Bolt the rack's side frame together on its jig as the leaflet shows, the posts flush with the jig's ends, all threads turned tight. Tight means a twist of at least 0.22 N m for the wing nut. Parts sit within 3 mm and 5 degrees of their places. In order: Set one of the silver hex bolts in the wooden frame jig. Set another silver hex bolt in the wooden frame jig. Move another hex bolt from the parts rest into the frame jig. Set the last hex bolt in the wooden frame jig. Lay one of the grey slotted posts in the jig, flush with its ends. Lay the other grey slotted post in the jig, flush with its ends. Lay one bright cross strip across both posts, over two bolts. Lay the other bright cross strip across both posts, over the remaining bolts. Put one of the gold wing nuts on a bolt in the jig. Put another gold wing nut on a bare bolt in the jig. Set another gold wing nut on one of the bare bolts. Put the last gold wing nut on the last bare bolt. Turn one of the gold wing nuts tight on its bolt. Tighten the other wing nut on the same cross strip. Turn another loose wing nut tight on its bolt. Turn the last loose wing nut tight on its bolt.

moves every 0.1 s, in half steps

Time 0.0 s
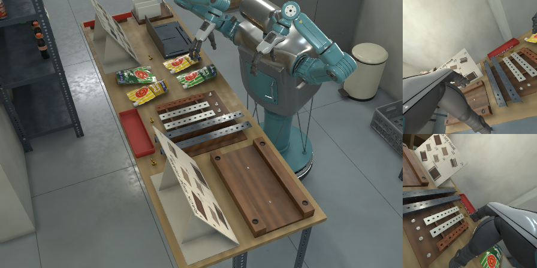C545 R493771645500600500425500433096t515488623i521606624m504606625e472745720 L551752594500600500575500566096t515512623i521394624m504394625e620748581

hold
Lm500502500
Li498500500m500519499
Li496500500m500544485
Li495500500m501555462
Lm502541456
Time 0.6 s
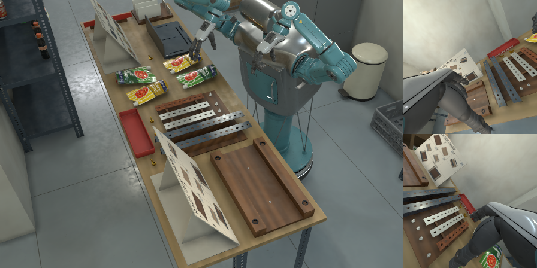C545 R493771645500600500425500433096t515488623i521606624m504606625e472745720 L551752594500600500575500566076t515512623i517395624m505447599e620748581

Li498500500m502518469
Lm501504487
Lm500501494
Lm500500495
Rm500498500
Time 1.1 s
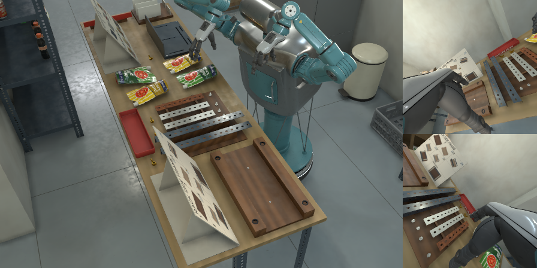C545 R493771645500600500425500433096t515488623i521606624m504606625e472745720 L551752594500600500575500566072t515512623i516394624m506457575e620748581

Ri498500500m500481499
Ri496500500m500456485
Ri495500500m501445462
Rm502459456
Ri498500500m502482469
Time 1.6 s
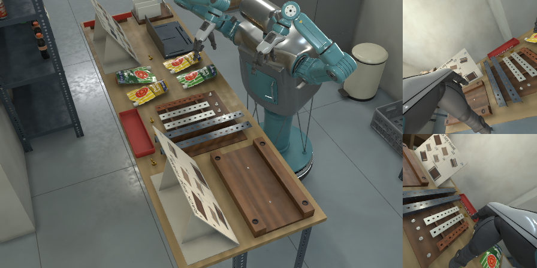C545 R493771645500600500425500433073t515488623i516605624m505548591e472745720 L551752594500600500575500566072t515512623i516394624m506456574e620748581

Rm501496487
Rm500499494
Rm500500495
hold
R500502500 L500502500
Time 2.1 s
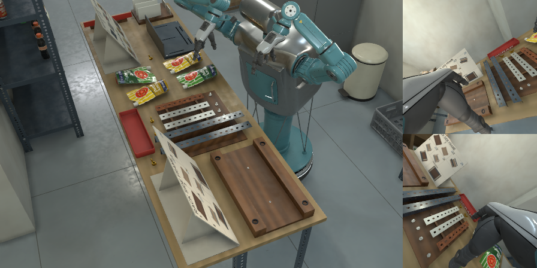C545 R493771645500600500425500433072t515488623i516605624m506544574e472745720 L551752594500600500575500566072t515512623i516394624m506456574e620748581

Re499496503 Le504496500
Re499492503 Le506492499
R500500500e500488504 L500500500e508490498
Re500488504 Le508490498
Re500486504 Le511488499
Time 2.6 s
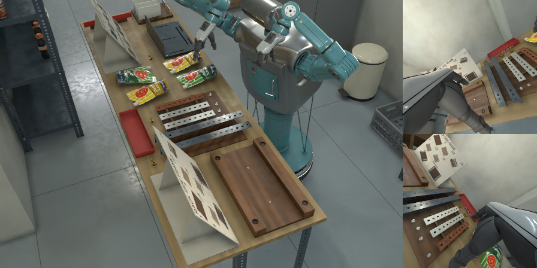C545 R493771645500600500425500433072t515488623i516605624m506544574e472743721 L551752594500600500575500566072t515512623i516394624m506456574e621746581

Re499484507 Le513486500
Re499482507 L500502500e515482499
Re499480507 Le515482499
R499502498e501478506 Le515480499
Re501476506 Le516478500
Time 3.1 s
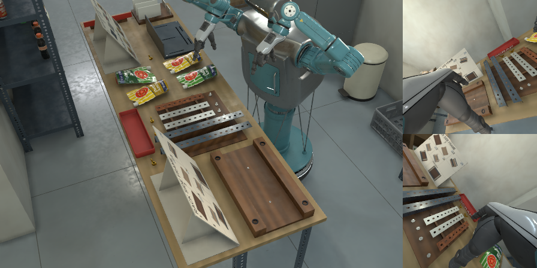C545 R493771645500600500425500433072t515488623i516605624m506544574e472738723 L550752594500600500575500566072t515512623i516394624m506456574e625741581

R500502500e502474508 Le516476500
Re502474508 Le516476500
Re501474506 Le516476500
Re501474506 Le516474500
Re503472505 Le517472502
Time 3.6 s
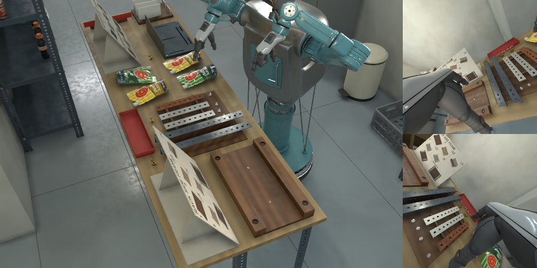C545 R493771645500600500425500433072t515488623i516605624m506544574e473730724 L550752594500600500575500566072t515512623i516394624m506456574e629735581

Re502474504 Le514474501
Re502474504 Le514474501
Re502474504 Le513474502
Re502474504 Le513474502
Re501476502 Le512474501
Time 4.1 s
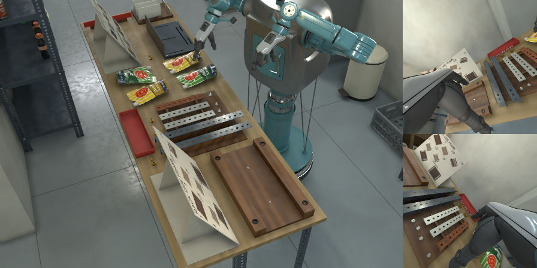C545 R493771645500600500425500433072t515488623i516605624m506544574e474723725 L550753594500600500575500566072t515512623i516394624m506456574e633728582

Re503474501 Le512472501
Re503472501 Le513470502
Re503472501 Le511470503
Re503474501 L501498502e510472502
R500498500e502476499 Le508472502
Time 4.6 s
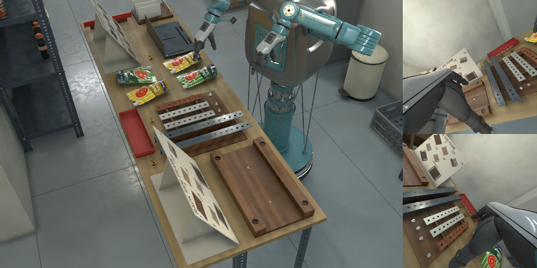C545 R493771645500600500425500433072t515488623i516605624m506544574e474716725 L550752594500600500575500566072t515512623i516394624m506456574e635720582

Re502476499 Le508472502
Re504476498 Le507474501
Re502480499 Le505478502
Re502484499 Le504482500
Re502488499 Le503486501
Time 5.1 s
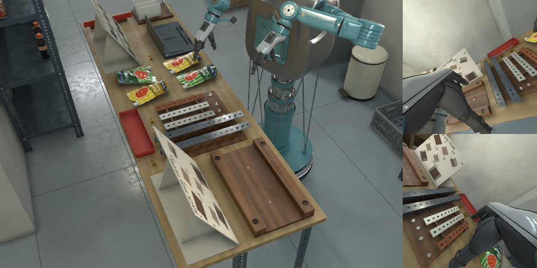C545 R493771645500600500425500433072t515488623i516605624m506544574e475711725 L550752594500600500575500566072t515512623i516394624m506456574e637713583

R500498500e502488499 L500498500e503486501
Re500492500 Le503488501
hold
R500498500 L500498500
Re500496500 Le500498500
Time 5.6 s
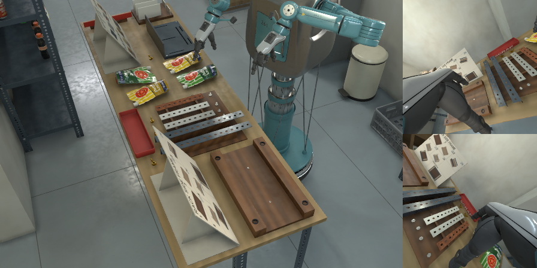C545 R493771645500600500425500433072t515488623i516605624m506544574e475709725 L550752594500600500575500567072t515512623i516394624m506456574e637711583

hold
hold
hold
hold
L490512512500508500500t500496501i500504501
L479528525498516501500t500490501i500509501
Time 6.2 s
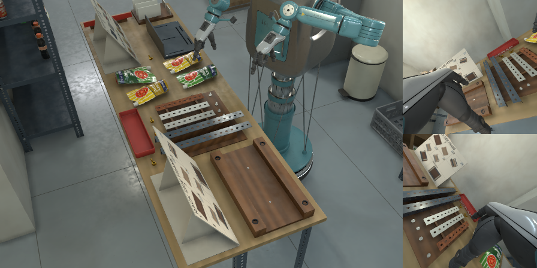C545 R493771645500600500425500433072t515488623i516605624m506544574e475709725 L550753595500600500576500565070t515511623i516396624m506456574e637711583

L467544536498524501500t500489501i500512501
L457554543499532503500t500489500i500513496
L446570556499540503500t500489495i500513489
L437582565499546503500t499488488i500514483e430524492
L432588572499550503500t500488483i500511487e422528494
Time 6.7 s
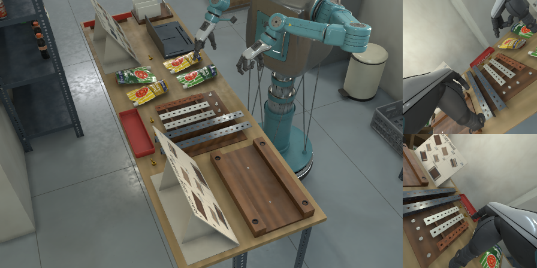C545 R493771645500600500425500433072t515488623i516605624m506544574e475708725 L537769607498600499592502538039t515492620i516419614m506456574e624716580

L432588572500550504500t501491487i501510493e418538499
L433590570500550504500t501490493i501510499e420544502
L433590570500550504500t501490498i501511500e418546507
L433590570500550504500t501489499i500505500e414550517
L433590570502550504500t501491499i501505499e416550522
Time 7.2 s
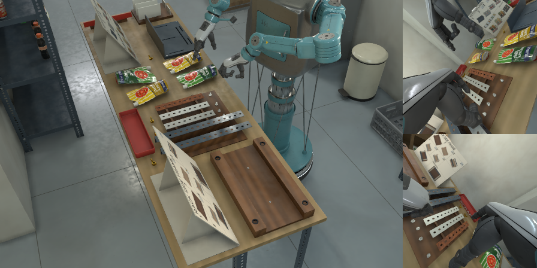C545 R493771645500600500425500433072t515488623i516605624m506544574e475708725 L519793626496600500600504493015t517476607i517434608m506457574e602726581

L434594567502550504500e416552529
L433592565503550505500t501500500i500501500e414544539
L435592564503548505500t500501499i501505498m500500499e408534553
L440588561502546504500t500502500i500501500m500500501e409524562
L452570546500536504500t500499500i500501500m500500501e432530555
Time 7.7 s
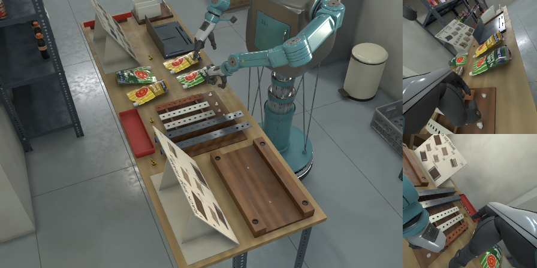C545 R493771645500600500425500433072t515488623i516605624m506544574e475709725 L503817644494600504587507451009t517472606i518438607m506457574e578736593

L466546525500524504500t501492498i501506498m500500498e467542531
L482526512501514502500t500497500i500499500m500499500
L494518506501508502500m500500501
L496508502
L498506501498502501500
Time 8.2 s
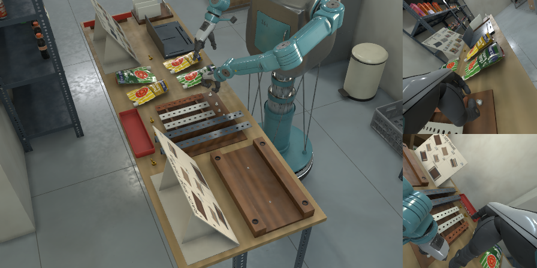C545 R493771645500600500425500433072t515488623i516605624m506544574e475709725 L498825648493600506579509440006t518468606i518437607m506457574e573744598

hold
hold
hold
hold
hold
L500514500
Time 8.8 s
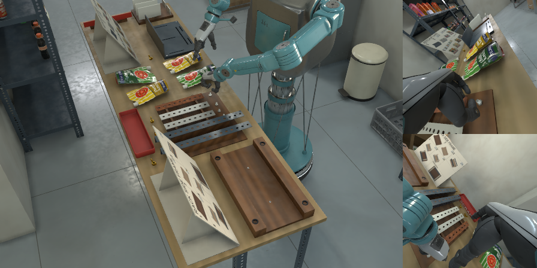C545 R493771645500600500425500433072t515488623i516605624m506544574e475709725 L497826648493600505579509439007t517469606i518437607m506457575e573744598

L498528501
L498534501
L498528501
L500520500
L500512500
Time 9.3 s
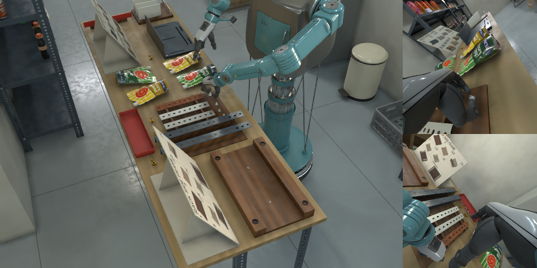C545 R493771645500600500425500433072t515488623i516605624m506544574e475709725 L497833649493600505579509439007t517469606i518437607m506457575e572750600

L500506500
hold
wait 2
Lt500495500i500504501
L498500501
Li500505500
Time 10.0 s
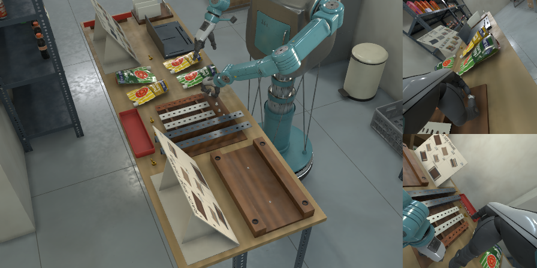C545 R493771645500600500425500433072t515488623i516605624m506544574e475709725 L497833649493600505579509439004t517466606i518439608m506457575e572751600

Li500505500
Li501505500
Lt500499500i501505500
Lt500502500i500501499
Lt500499499i500502498m500500498
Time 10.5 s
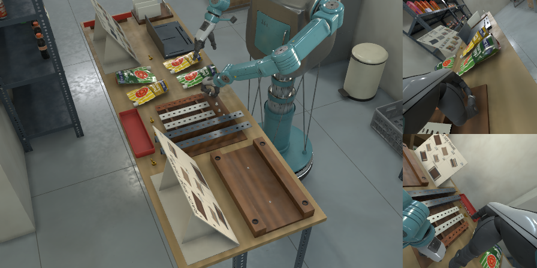C545 R493771645500600500425500433072t515488623i516605624m506544574e475709725 L497833649493600505579509439000t517464607i519445608m506457575e572751600

Lm500500497
Lt501496498i501503499m500500497
Lm500500497
Lm500500497
Li500503499m500500497
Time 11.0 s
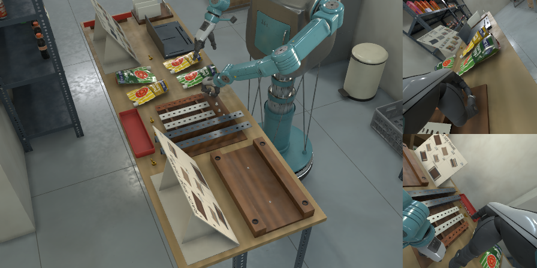C545 R493771645500600500425500433072t515488623i516605624m506544574e475709725 L497833649493600505579509439000t518464606i519445608m506457570e572751600

Lm500500497
Lm500500497
hold
Lm500499497
hold
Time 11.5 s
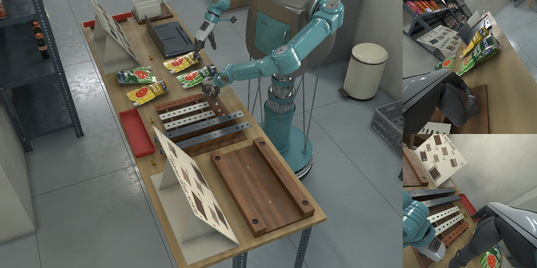C545 R493771645500600500425500433072t515488623i516605624m506544574e475709725 L497833649493600505579509439000t518464606i519445608m506456565e572751600

hold
R500488500 L500492500
R500472500 L500482500
R500456500 L504470495e513494486
R500450500 L511462492500502500500e522490477
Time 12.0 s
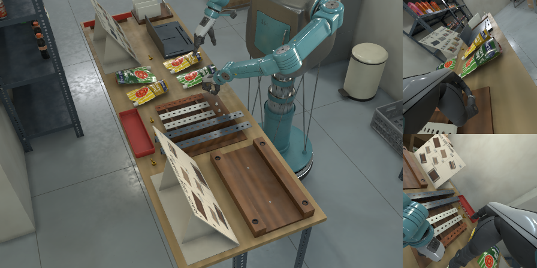C545 R493764646500600500425500433072t515488623i516605624m506544574e476706726 L498829648493600505579509439000t518464606i519445608m506455564e573749599

R500452500 L530460475502506499500e534480466
R500458500 L549458460502508499500
R500470500 L572458439500508500500
R502482499 L592462426500510500500
L603468416500512500500
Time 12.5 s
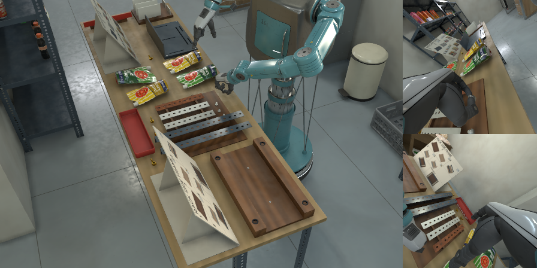C545 R493756645500600500425500433072t515488623i516605624m506544574e477702727 L515818634493600506574509434000t518464606i519445608m506455564e590744586

R500498500 L606476414502512499500e622496453
L606482414501512497500e623498466
L604482415501512497500e620500479
L606486414499514498500e617500490
L605490412500514500500e610498498
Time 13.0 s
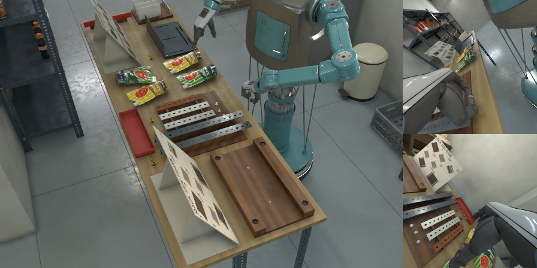C545 R493756646500600500425500433072t515488623i516605624m506544574e477702727 L543813611493600506566509426000t518464606i519445608m506455564e623743578

L605490412502512499500e603496506
L605492412501512497500e592494512
L607494411501512497500e581492516
L607494411499512498500e570488517
L607494411499512498500
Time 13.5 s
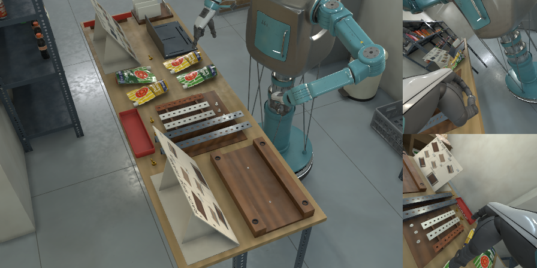C545 R493756646500600500425500433072t515488623i516605624m506544574e477702727 L571811589494600507558509419000t518464606i519445608m506455564e647741582

L607496411501512497500
L607498411501512497500
L607498411499512498500
L607498411499512498500
L602498414501510497500
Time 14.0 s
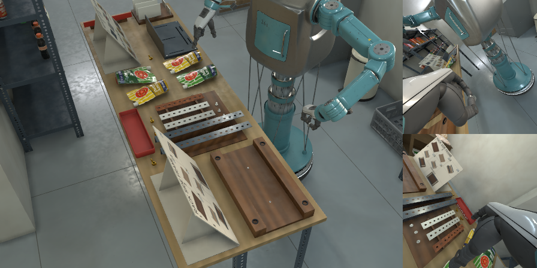C545 R493756646500600500425500433072t515488623i516605624m506544574e477702727 L596810568495600507550509414000t518464606i519445608m506455564e657740585

L582500429501508497500
L560502450499506498500
L538502469499506498500
L524500481
L510500490
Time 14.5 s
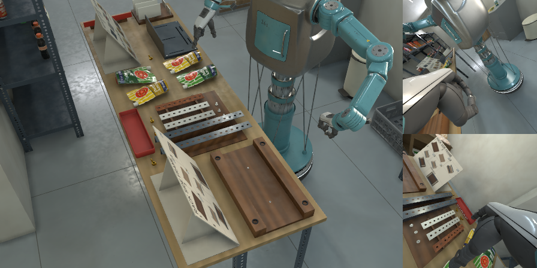C545 R493756646500600500425500433072t515488623i516605624m506544574e477702727 L611809556496600508545509411000t518464606i519445608m506455564e655741585

hold
hold
hold
B501504497
B506514490
B512528481
